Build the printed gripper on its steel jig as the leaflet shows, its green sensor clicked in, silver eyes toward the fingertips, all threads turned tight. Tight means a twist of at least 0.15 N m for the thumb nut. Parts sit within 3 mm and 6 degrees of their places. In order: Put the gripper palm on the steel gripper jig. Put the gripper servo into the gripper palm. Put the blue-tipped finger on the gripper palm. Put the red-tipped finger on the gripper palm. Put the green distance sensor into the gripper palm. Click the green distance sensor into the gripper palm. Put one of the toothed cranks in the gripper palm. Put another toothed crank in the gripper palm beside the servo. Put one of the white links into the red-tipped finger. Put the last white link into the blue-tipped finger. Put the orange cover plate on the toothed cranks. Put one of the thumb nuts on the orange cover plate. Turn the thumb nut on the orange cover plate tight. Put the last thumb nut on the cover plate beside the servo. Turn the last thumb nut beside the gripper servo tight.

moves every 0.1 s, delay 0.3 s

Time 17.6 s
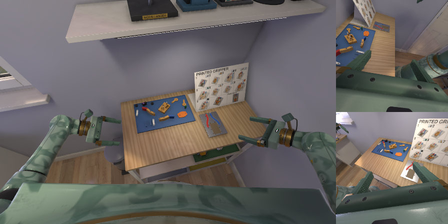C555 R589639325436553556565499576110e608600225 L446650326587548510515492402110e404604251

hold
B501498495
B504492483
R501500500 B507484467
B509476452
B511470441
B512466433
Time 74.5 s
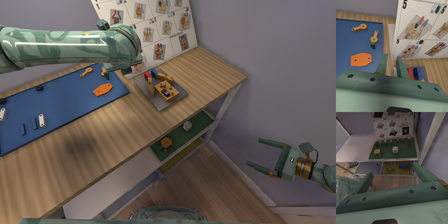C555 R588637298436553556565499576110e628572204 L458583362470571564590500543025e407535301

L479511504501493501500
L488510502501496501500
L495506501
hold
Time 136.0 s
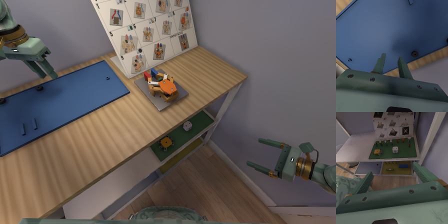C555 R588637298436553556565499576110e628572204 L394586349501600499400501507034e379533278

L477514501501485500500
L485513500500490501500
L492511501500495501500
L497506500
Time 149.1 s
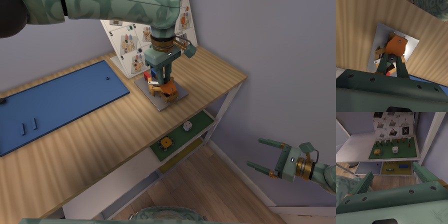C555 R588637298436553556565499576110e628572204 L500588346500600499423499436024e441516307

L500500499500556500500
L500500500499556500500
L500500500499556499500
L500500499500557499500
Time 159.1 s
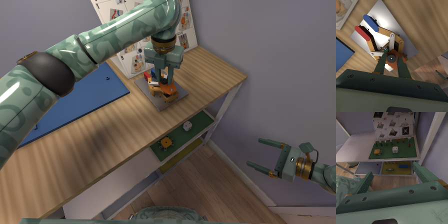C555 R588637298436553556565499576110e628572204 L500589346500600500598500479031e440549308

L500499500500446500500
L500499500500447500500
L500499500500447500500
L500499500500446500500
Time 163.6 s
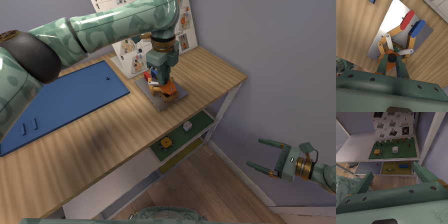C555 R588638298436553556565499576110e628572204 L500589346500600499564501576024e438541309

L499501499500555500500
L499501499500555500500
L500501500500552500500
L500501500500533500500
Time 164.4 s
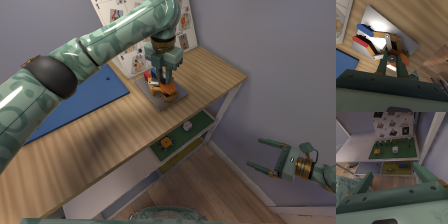C555 R588638298436553556565499576110e628572205 L500589346500600499583500445024e441551308

L499498499500500500507
hold
L501497499
L499491500
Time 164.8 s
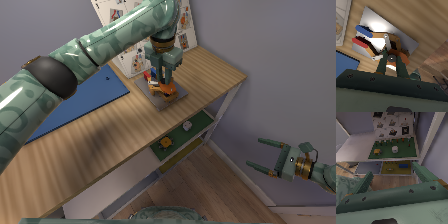C555 R588638298436553556565499576110e628572204 L500589346500600500582500443034e440551308

L496484500500497500500
L489478498500491500500
L482476498500486500500
L473477497500480500500
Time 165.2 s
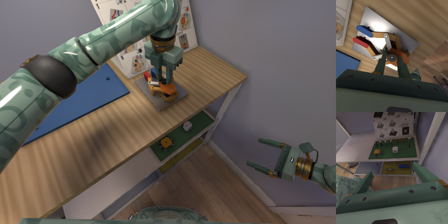C555 R588638298436553556565499576110e628572204 L499587346500600500582500443030e440550308

L467480497499475500504
L463484496499471500500
L462488496500470500500
L462491496500470500500
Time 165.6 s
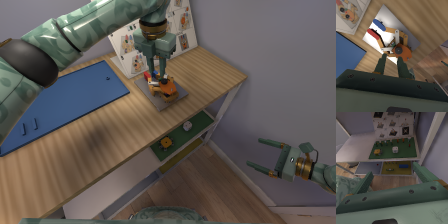C555 R588638298436553556565499576110e628572204 L492578346500600500592500460030e432542309

L462492496499470500500
L462494497499471500500
L462495496499471500500
L461496496500470501500
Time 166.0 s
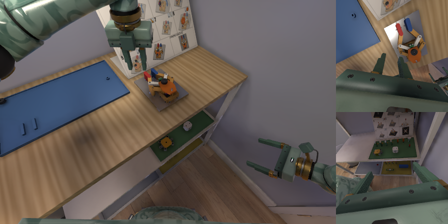C555 R588637298436553556565499576110e628572204 L477572344500600500600500501034e417535305

L461497496500470501500
L462499497500471500500
L462499497500471500500
L462500496499470500500
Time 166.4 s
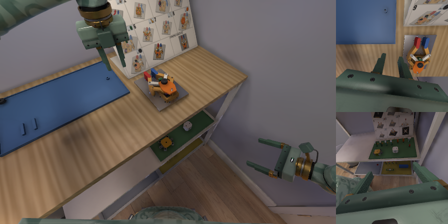C555 R588637298436553556565499576110e628572204 L460570343500600500590500544034e404530299

L462500496499470500500
L461501496500471500500
L462501496500471500500
L462501496500471500500
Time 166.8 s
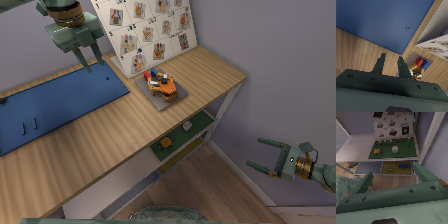C555 R588637298436553556565499576110e628572204 L444570342500600500563500578034e393528292

L462502497499470501500
L462503497500470501500
L462504496500471500500
L462504496500471500500
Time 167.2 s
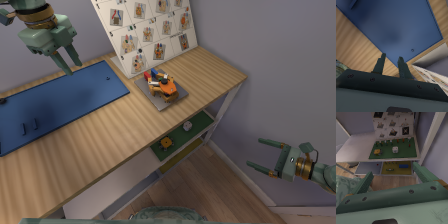C555 R588637298436553556565499576110e628572204 L428571340501600500524500597034e384527283

L462504497500471500500
L462505497500471500500
L462506496500471500500
L462506496500470501500
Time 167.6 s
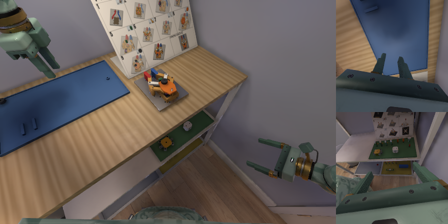C555 R588637298436553556565499576110e628572204 L412573339501600500480500598034e378527276

L462506496499470501500
L462507496500471500500
L462508496500471500500
L462509496500471500500
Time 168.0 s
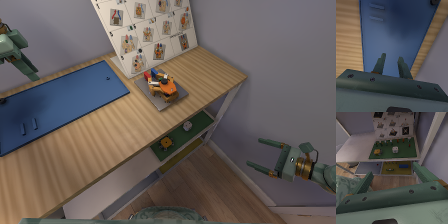C555 R588637298436553556565499576110e628572204 L396575338501600500440500580034e374529269

L463509497500471500500
L463510497500471501500
L463511496500471501500
L463513496500471500500
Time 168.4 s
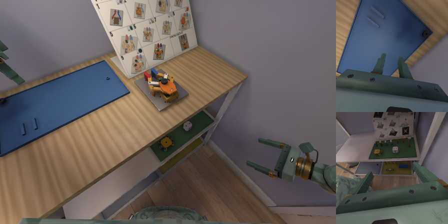C555 R588637298436553556565499576110e628572204 L380579337501600499412501548034e372530265

L463515496500472500500
L466517497500474501500
L469518497500476501500
L475518498501481501500
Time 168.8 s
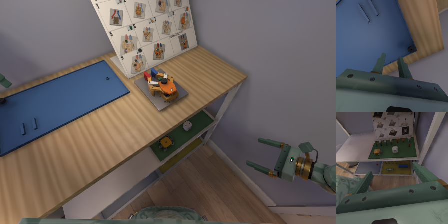C555 R588637298436553556565499576110e628572204 L364584336501600499400501506034e371532264

L481518498501486501500
L489516499501491501500
L495513500500496500500
L498507500500499500500
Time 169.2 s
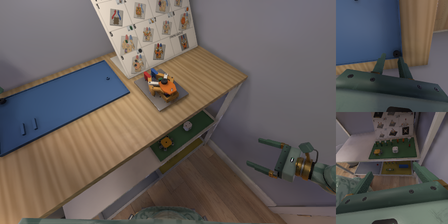C555 R588637298436553556565499576110e628572204 L351591334501600500404501472034e371534265

hold
hold
hold
L500504500
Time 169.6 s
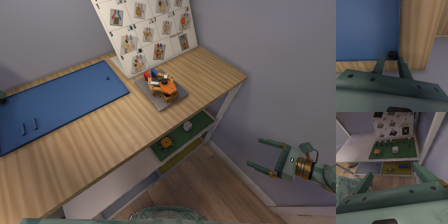C555 R588637298436553556565499576110e628572204 L348597334501600500407501463034e372536266

L501509500
L501511499500500501500
L500508499
L500504500
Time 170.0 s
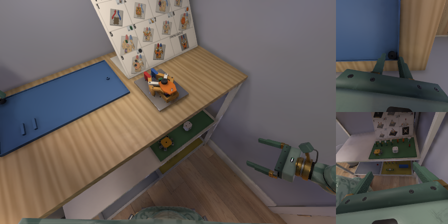C555 R588637298436553556565499576110e628572204 L347597334501600500407501463034e372536266

L500501500500500500466
hold
hold
hold
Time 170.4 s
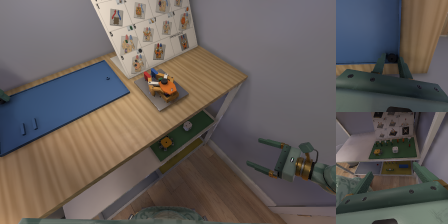C555 R588637298436553556565499576110e628572204 L348601334500600500407500463034e372537266

L500498500
L503491500
L507484500
L518479499500499500500
L531476500500498499500e496489491
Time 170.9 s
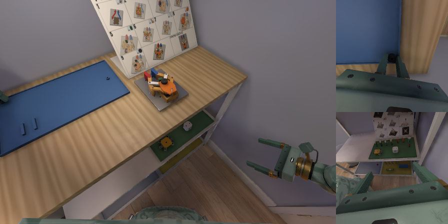C555 R588637298436553556565499576110e628572204 L348601334500600500407500463024e372537266

L544477501500497499500e497488492
L554479501500497499500
L559482501499497500500
L561484501499497499500
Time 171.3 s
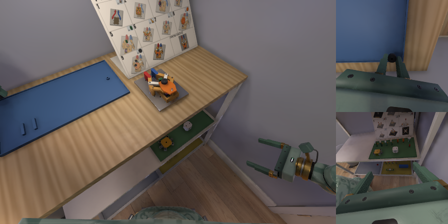C555 R588637298436553556565499576110e628572204 L355593334500600500407500462024e370534263

L562486502499497499500
L563488501500497499500
L563490501500496499500
L563491501500496499500e512486520
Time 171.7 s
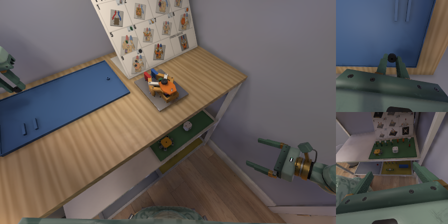C555 R588638298436553556565499576110e628573205 L382585335500600500410500457024e371531264

L563492501499497499500
L564492501499497499500
L563494501500496499500
L563495501500496499500
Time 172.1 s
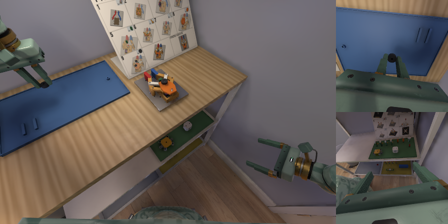C555 R588638298436553556565499576110e628572205 L405581336500600500412500453024e374527269

L563495501500497499500
L563496501500497499500
L563497501500497499500
L563498501500496499500
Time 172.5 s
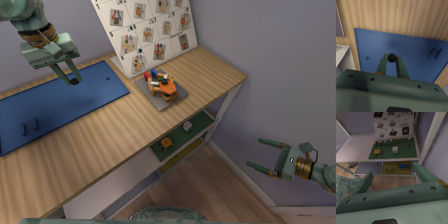C555 R588638298436553556565499576110e628572205 L431578336500600500414500448024e383521281

L564499501501496499500
L563500502501497500500
L563501501500497500500
L563502501500496499500
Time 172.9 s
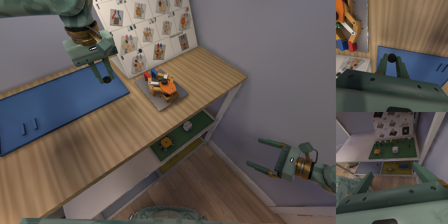C555 R588638298436553556565499576110e628572205 L457577336500600499417500444024e399516293

L559505501501497499500
L554507501501497499500
L546509501
L536511501501498499500
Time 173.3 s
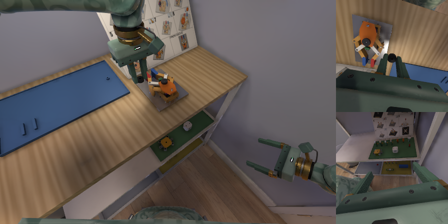C555 R588638298436553556565499576110e628572205 L484578336499600499420499440024e420513303

L523511501
L512511501
L505507500
hold
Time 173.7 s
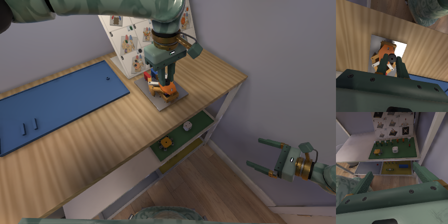C555 R588638298436553556565499576110e628572205 L503582337500600500422499437024e438515306

hold
hold
hold
hold
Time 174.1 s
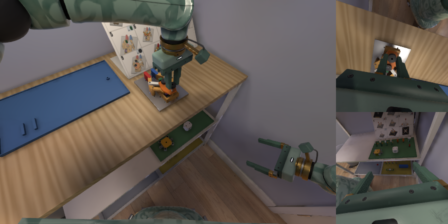C555 R588638298436553556565499576110e628572205 L507585337500600500422500437024e441517307

L499502500499499500500
L499504500
L499505500
L500504499
L500504499
L500504500
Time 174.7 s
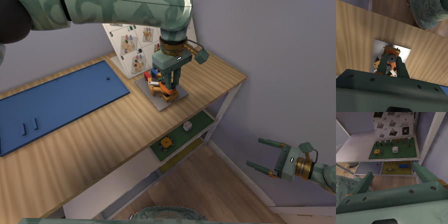C555 R588638298436553556565499576110e628572205 L506586337500600499423500436024e441518307

L500504500
L500504500
hold
hold
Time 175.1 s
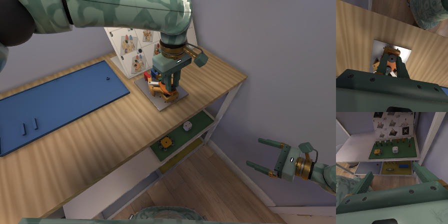C555 R588638298436553556565499576110e628572205 L506588337500600499423500436024e441519307

L500501499500523500500
L500501499500546500500
L500501499500556500500
L500501499500557499500
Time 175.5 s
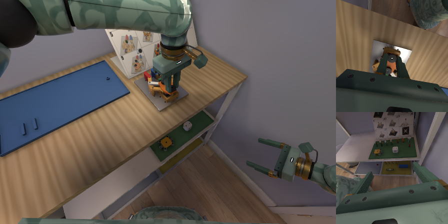C555 R588638298436553556565499576110e628572205 L506589337500600499423499436024e442520308

L500501500500558499500
L500501500499558500500
L500501500499557500500
L500501499500557499500
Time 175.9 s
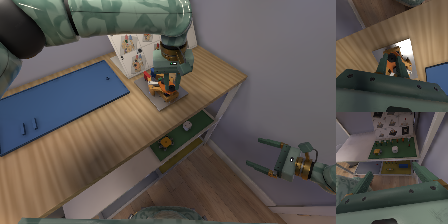C555 R588638298436553556565499576110e628572205 L506588337500600499400500504024e440527309

L500501499500557499500
L500501499499557500500
L500501500499557500500
L500501500499557499500
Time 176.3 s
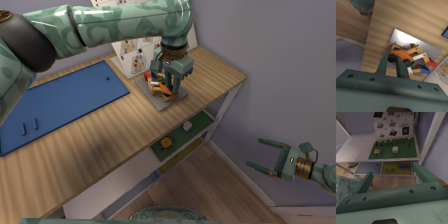C555 R588638298436553556565499576110e628572205 L507589337500600499444501583024e440536309

L500501499500557499500e502522499
L499501499500557500500
L499501500500557500500
L500501500500557500500
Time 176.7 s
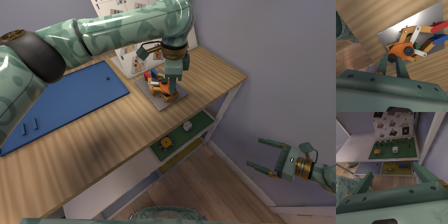C555 R588638298436553556565499576110e628572205 L507588337500600499523501597024e440543309

L500501500500557500500e507519497
L500501500500557500500
L500501500500557500500
L500501500500557500500e503510498
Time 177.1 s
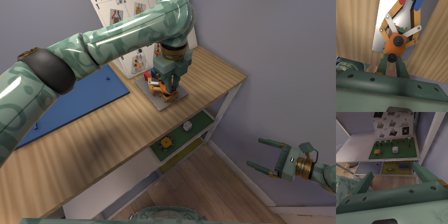C555 R588637298436553556565499576110e628572205 L507588337499600499582501557024e442548309

L500501500499557499500e501504499
L500501500499556499500e499501500
L500501500500551500500
L500501500500543500500e500502500
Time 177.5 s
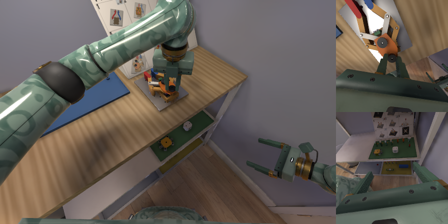C555 R588638298436553556565499576110e628572205 L507588337499600500598501478024e444554307

L500501500500531499500
L500501500500519499510
L500501500500509500507
L500501500500503500500
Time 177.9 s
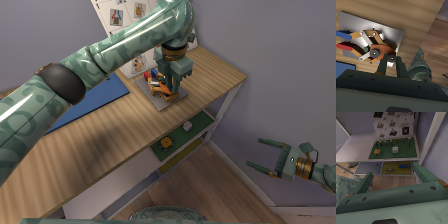C555 R588637298436553556565499576110e628572204 L507588337499600500553500415024e444555307

L500499500
L500499500500496500500
L500499499500477500500
L500498499500456500500
